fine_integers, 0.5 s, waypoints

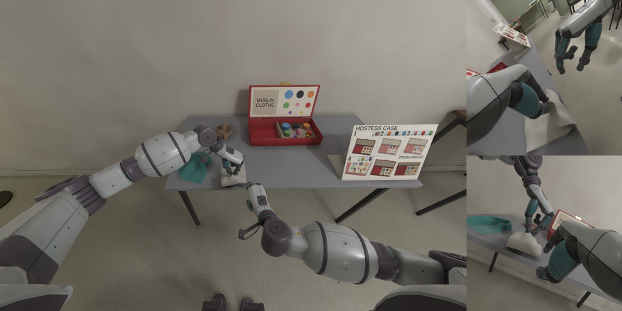R 473 -71 79, 51 17 -85, 86 0 51, 24, tips 21 27 153, 22 89 154, 8 54 93. L 591 1 95, 0 0 -100, -1 100 0, 0, tips 21 -46 154, 26 -67 156, 9 -56 79. Base. Head 0 48. Camera 127 0 732, 67 0 -74, 0 -100 0
47277,-7132,7873,19320,20172,7153,2423,2137,2715,15267,2228,8941,15439,848,5415,9260,59132,63,9497,141,-31378,-2,0,2117,-4636,15361,2575,-6667,15562,867,-5615,7879,0,0,0,4,8366

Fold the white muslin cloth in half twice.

47274,-7133,7869,19321,20172,7152,2440,2151,2697,15269,2218,8937,15435,851,5385,9231,60604,63,9405,141,-31379,-2,0,2269,-6005,14918,2744,-5300,15085,869,-5624,7881,-13,2,0,20,8364
